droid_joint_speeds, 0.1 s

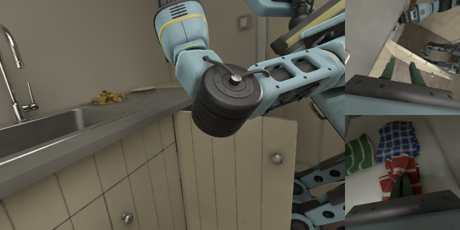R joints 72 10 -57 63 0 -53 59, 681 -110 563, 69 -3 -72, -4 -100 0, 5. L joints 105 57 -33 112 109 -106 -21, 455 266 1019, 9 -46 -88, -98 -18 -1, 38. Torso joints 300. Base. Camera 188 819 1064, 52 -81 -26, -85 -51 -12

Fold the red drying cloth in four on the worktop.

[-0.02, -0.05, -0.01, -0.14, -0.06, 0.10, 0.04, 1.00, 0.00, 0.00, 0.00, 0.00, 0.00, 0.00, 0.00, 0.65, 0.000, 0.000, 0.000, 0.00]
